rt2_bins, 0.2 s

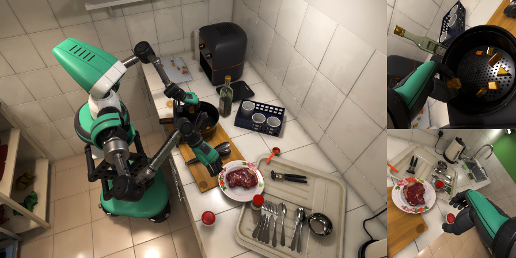R 391 -533 262, -1 0 -100, 55 -84 0, 54, tips 15 12 124, 21 81 126, 4 81 126, -12 82 122, -27 84 109. L 479 -83 126, 2 24 -97, -99 14 1, 22, tips 15 -28 124, 24 -65 125, 6 -65 125, -10 -43 56, -22 -42 51. Base. Camera 170 -998 1123, 20 60 -77, 93 -36 -4

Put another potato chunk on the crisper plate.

0 128 128 128 128 128 128 111 128 128 128 128 128 128 128 128 128 128 128 128 128 128 128 128 127 100 128 128 128 236 128 128 128 128 128 128 128 128 128 128 128 128 128 128 128 128 128 128
